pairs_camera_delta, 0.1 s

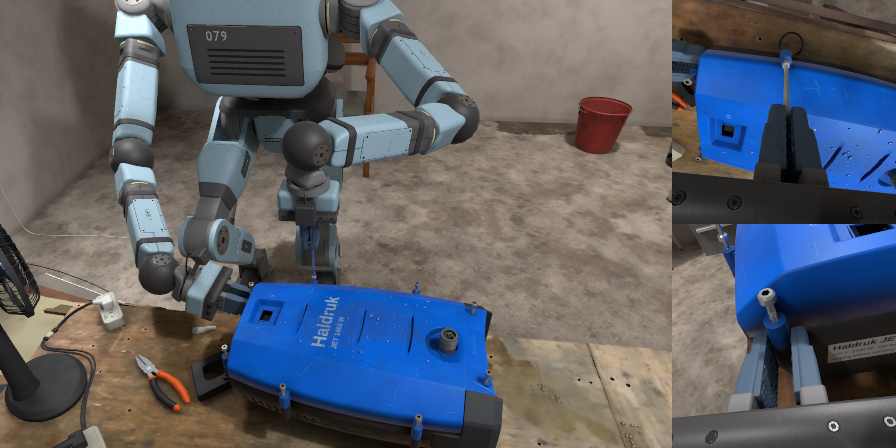R -166 148 908, 95 31 1, -18 57 -81, 15. L -43 24 836, 1 82 58, 99 5 -9, 3. Camera 742, -1 -82 -57

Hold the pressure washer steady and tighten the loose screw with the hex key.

R: position x=+0 y=+0 z=+0 rotation rx=-0.1 ry=+0.0 rz=+0.0 grip=-15 | L: position x=+0 y=+0 z=+0 rotation rx=+0.0 ry=+2.6 rz=+1.8 grip=-3
